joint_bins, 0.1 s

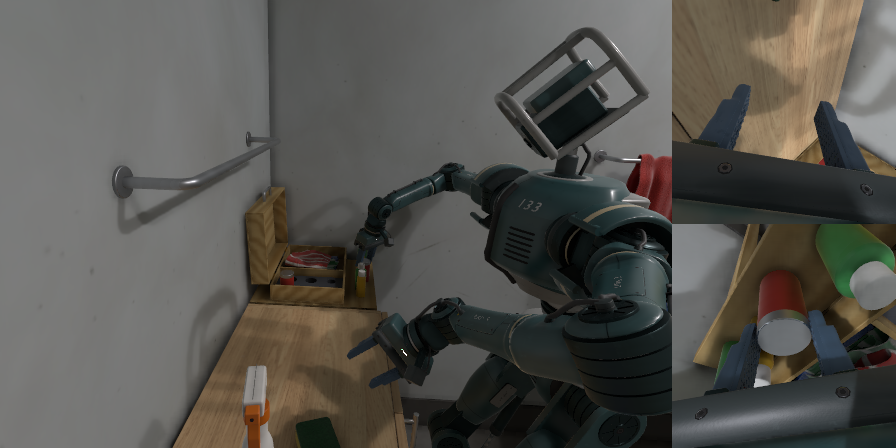R joints 83 88 -101 115 67 -70 78, 381 -454 64, 18 -18 -97, 71 71 0, 43. L joints 97 57 -126 135 18 -50 -4, 432 152 100, 66 -30 -69, 63 -29 72, 58. Torso joints 391. Base. Camera 513 781 585, -2 -95 -30, -100 1 3

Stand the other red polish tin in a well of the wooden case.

129 129 130 129 130 125 127 92 128 128 128 128 128 128 128 135 128 128 128 128
